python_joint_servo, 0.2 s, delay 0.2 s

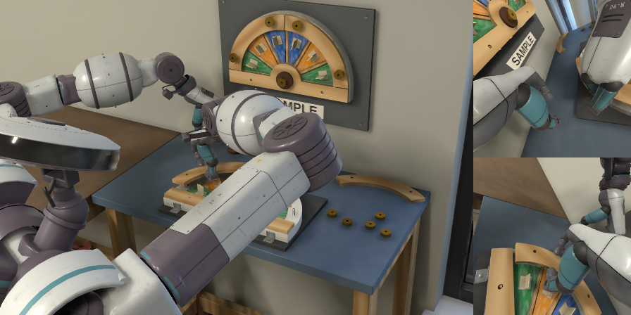R joints 146 1 -108 86 105 -38 6, 688 345 898, 3 0 -100, 25 97 1, 20, tips 24 30 133, 25 86 135, 9 55 79. L joints 140 71 -99 92 105 -58 -18, 793 445 928, 2 0 -100, -81 59 -2, 29, tips 21 -24 153, 22 -91 154, 9 -55 92. Torso joints 269. Camera -110 -924 1755, 51 72 -48, 80 -60 -5
right.servo_j([2.540, 0.023, -1.879, 1.499, 1.840, -0.660, 0.100])
right.gripper.move(0.020)
right.move_thumb(0.024, 0.030, 0.133)
right.move_index(0.025, 0.086, 0.135)
right.move_middle(0.009, 0.055, 0.079)
left.servo_j([2.447, 1.245, -1.719, 1.611, 1.834, -1.004, -0.319])
left.gripper.move(0.029)
left.move_thumb(0.021, -0.024, 0.153)
left.move_index(0.022, -0.091, 0.154)
left.move_middle(0.009, -0.055, 0.092)
torso.move(0.269)

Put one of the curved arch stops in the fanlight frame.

right.servo_j([2.533, 0.021, -1.886, 1.501, 1.827, -0.652, 0.107])
right.gripper.move(0.005)
right.move_thumb(0.025, 0.038, 0.130)
right.move_index(0.026, 0.076, 0.131)
left.move_middle(0.009, -0.055, 0.093)
